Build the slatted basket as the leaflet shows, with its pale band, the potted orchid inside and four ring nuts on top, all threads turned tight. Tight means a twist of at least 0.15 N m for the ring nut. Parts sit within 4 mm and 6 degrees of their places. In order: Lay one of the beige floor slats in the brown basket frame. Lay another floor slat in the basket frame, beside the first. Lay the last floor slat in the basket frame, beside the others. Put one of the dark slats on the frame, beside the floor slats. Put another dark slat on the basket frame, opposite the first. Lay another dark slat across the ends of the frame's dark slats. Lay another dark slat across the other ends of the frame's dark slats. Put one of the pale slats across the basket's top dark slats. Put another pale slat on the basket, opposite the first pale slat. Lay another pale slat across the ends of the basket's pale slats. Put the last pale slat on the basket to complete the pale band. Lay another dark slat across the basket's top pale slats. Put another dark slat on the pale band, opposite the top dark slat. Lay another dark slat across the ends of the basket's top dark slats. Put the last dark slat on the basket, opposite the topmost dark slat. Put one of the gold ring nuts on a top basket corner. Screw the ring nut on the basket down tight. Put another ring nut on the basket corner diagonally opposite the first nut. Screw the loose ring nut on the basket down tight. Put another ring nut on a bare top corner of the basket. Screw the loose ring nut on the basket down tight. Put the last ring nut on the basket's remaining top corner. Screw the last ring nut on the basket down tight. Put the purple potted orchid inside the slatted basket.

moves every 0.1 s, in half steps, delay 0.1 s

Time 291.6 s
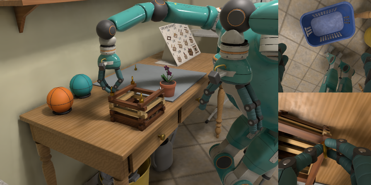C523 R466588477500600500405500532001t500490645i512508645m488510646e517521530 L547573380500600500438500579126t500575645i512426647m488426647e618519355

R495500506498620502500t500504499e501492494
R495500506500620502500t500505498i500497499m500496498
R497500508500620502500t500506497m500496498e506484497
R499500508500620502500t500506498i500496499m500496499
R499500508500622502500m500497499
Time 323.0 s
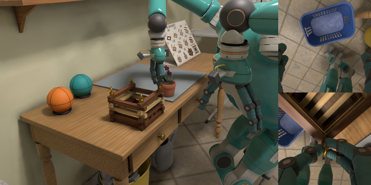C523 R514586487500600500466500594002t500490644i512509645m488510646e526494552 L547573380500600500439500579126t500575645i512426647m488426647e618519355

R505482494500388498500t500493501i500506501m500507500e488520513
R504494496500380498500t500494501i500506502e485528510
R504500498500380500500t500495501i500505501m500505501
R504500498500380500500m500503501
R506500499500380500500i500502501e489524509
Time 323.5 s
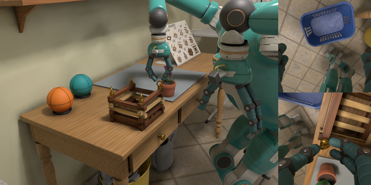C523 R515582486500600500401500517016t500483645i512516646m488516646e524499556 L547573380500600500439500579126t500575645i512426647m488426647e618519355

R506500501500380500500t500499500
R506500503500380500500t500499500e491524511
R506502505500380498500
R503500506500380498500e493520509
R501500506500380500500
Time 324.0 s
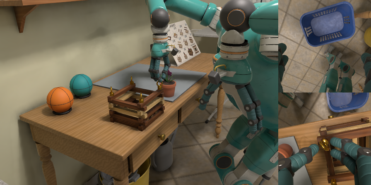C523 R517582487500600500442500419019t500481645i512518647m488517647e521506559 L547573380500600500438500579126t500575645i512426647m488426647e618519355

R502500504500378500500
R501502506502380500500e493522507
R497500506500380500500
R498500504500380498500e495518507
R495500506500378498500
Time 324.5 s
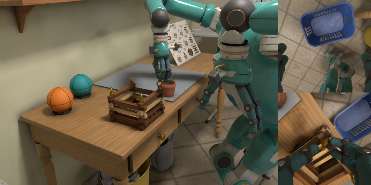C523 R517582488500600500548500412019t500481645i512518647m488517647e519512562 L547573380500600500439500579126t500575645i512426647m488426647e618519355

R496500504500378500500
R494500503500380500500e496518504
R494500501500380500500
R494500499500380500500
R494502497500380500500e496514500
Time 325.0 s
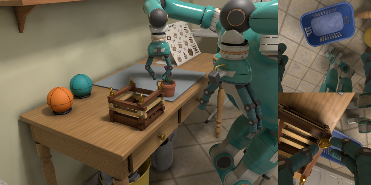C523 R515582489500600500600500505019t500481645i512518647m488517647e518517564 L547573380500600500438500579126t500575645i512426647m488426647e618519355

R494500497500380500500
R496500496500380500500
R497500494500382500500e496514498
R498500496500414500500
R500500498500462500500
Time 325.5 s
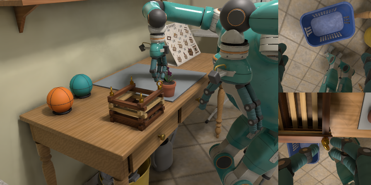C523 R514582488500600500542500591019t500481645i512518647m488517647e516522563 L547573380500600500438500579126t500575645i512426647m488426647e618519355

hold
hold
R500522502t500501500i500499500m500499500
R500542502500510500500t500503499i500497499m500498499
R502534502500550500500t500502500i500498500m500498500
